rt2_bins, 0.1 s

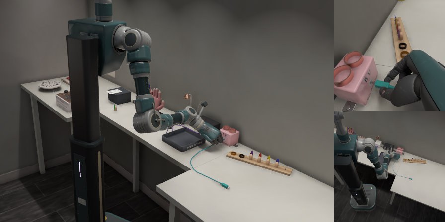R 370 -480 37, 61 -26 -75, -38 -92 1, 2, tips 17 33 125, 16 57 126, 7 44 66, -10 42 59, -21 40 53. Base. Camera -1116 -942 823, 82 43 -38, 48 -88 4

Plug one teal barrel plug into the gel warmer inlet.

0 129 128 129 129 129 128 255 128 128 128 128 128 128 128 128 128 128 128 128 128 128 128 128 128 128
